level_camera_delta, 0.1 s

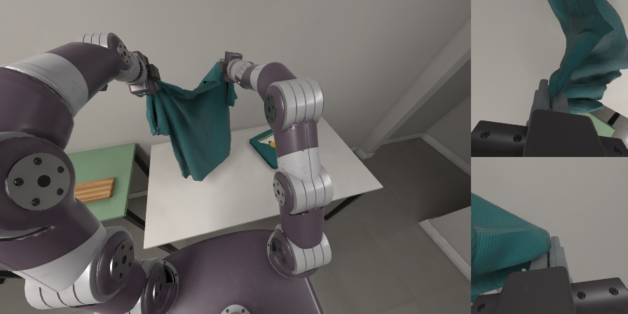R -49 309 727, -39 21 90, 12 -95 27, 6. L -255 282 508, -6 67 74, 18 73 -66, 7. Base. Camera 1860, 0 79 61, 100 0 0

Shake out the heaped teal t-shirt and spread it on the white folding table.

R515492493498507495498 L495500498500499501498 B500500500
